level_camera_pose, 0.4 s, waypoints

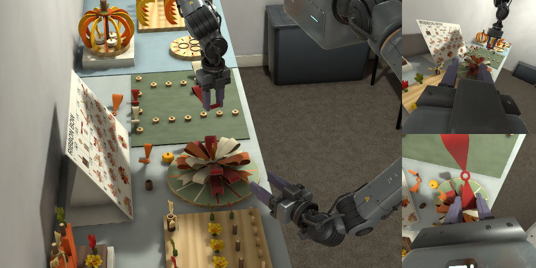R 18 1084 1594, -1 100 0, 89 1 46, 34. L 137 1034 1169, -62 0 78, 78 1 62, 49. Base. Camera 1255, -1 60 80, 100 2 0
R505771649499600500589501546034 L534758542438500578578501562049 B500500500

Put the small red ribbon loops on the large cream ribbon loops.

R511769610500600500582500557030 L534758542438501578578501562049
